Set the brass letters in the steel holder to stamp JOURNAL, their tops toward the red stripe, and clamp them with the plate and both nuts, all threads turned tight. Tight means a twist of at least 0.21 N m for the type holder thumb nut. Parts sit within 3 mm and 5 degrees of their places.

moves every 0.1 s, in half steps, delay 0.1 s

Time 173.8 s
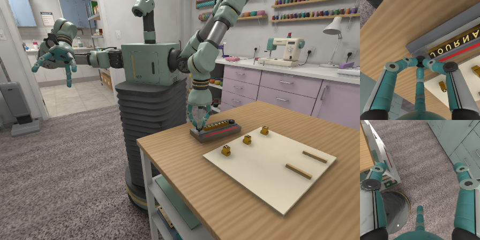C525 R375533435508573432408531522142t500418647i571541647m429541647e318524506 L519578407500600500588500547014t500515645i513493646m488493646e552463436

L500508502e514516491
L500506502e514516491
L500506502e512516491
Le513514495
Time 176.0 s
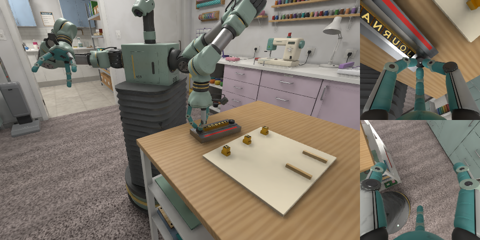C525 R375533435508573432408531522142t500418647i571541647m429541647e318524506 L520580408500600500512500401014t500515645i513492646m488492646e563473435

L502502498500636500500
L502502498498636500500
L502502498498636500500
L500502498498638500500e495500495
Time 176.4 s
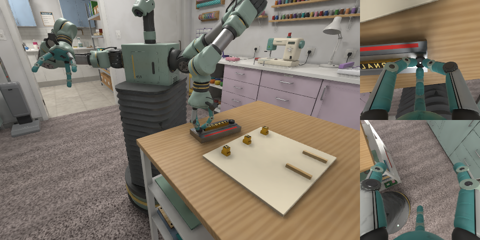C525 R375533435508573432408531522142t500418647i571541647m429541647e318524506 L520580408500600500431500427014t500514645i513492646m487492646e563473435

L500502500498638500500
L500502500498638500500i488508493
L500502500500636500500
L498502500500636500500
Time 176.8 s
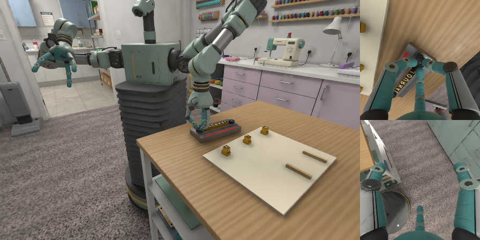C525 R375533435508573432408531522142t500418647i571541647m429541647e318524506 L520580407500600500400500506014t500514645i513492646m487492646e563473435

L498502500500636500500
L498502502500638502500
L498502502500638502500
L498502502500636500500
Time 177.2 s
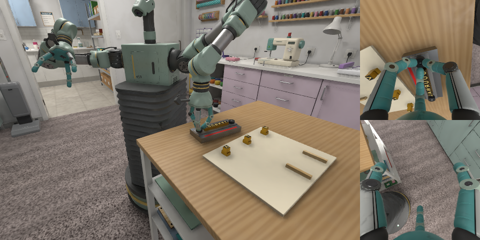C525 R375533435508573432408531522142t500418647i571541647m429541647e318524506 L520580407500600500441500581014t500514645i513492646m487493646e563473435

L498502502500636500500
L501502504500634500500
L501502504500618500500
L501502504500596500500t500493497
